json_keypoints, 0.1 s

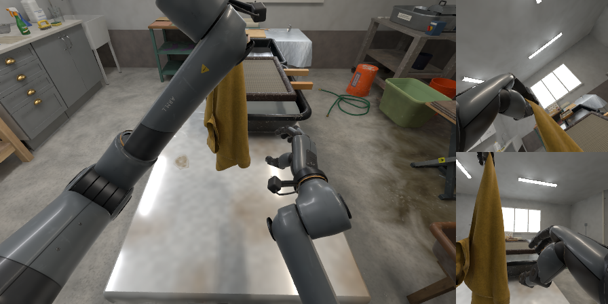R 544 -125 1071, 74 38 -55, 67 -45 59, 57, tips 17 10 124, 27 83 125, 6 84 125, -16 83 121. L 678 7 1375, 84 -9 -53, -53 6 -85, 0, tips 16 -46 123, 24 -56 126, 6 -45 124, -13 -47 121. Base. Head 0 42. Camera 134 0 1423, 74 0 -67, 0 -100 0
{"right": {"points": [455.0, -170.8, 1136.8, 518.8, -107.9, 1048.2, 570.0, -142.7, 1093.8], "thumb": [17.0, 10.1, 123.8], "index": [26.9, 83.2, 124.9], "middle": [5.6, 83.8, 124.8], "ring": [-15.8, 83.3, 121.1]}, "left": {"points": [576.7, 18.4, 1439.3, 672.2, 7.7, 1366.7, 682.8, 6.6, 1383.6], "thumb": [16.3, -45.8, 122.6], "index": [24.2, -55.8, 126.4], "middle": [5.6, -44.5, 123.7], "ring": [-12.6, -47.4, 121.3]}, "base": [0.0, 0.0, 0.000], "head": [0.001, 0.734]}

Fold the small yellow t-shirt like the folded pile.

{"right": {"points": [454.6, -162.1, 1132.2, 520.9, -95.8, 1048.1, 570.7, -136.7, 1090.3], "thumb": [16.8, 9.5, 124.1], "index": [26.7, 83.2, 124.8], "middle": [5.6, 83.4, 124.4], "ring": [-16.2, 84.2, 121.2]}, "left": {"points": [579.3, 6.9, 1439.4, 675.6, -2.2, 1367.6, 686.1, -3.1, 1384.6], "thumb": [23.1, -80.4, 102.3], "index": [22.1, -27.8, 113.6], "middle": [5.6, -36.3, 118.3], "ring": [-12.1, -47.4, 121.3]}}
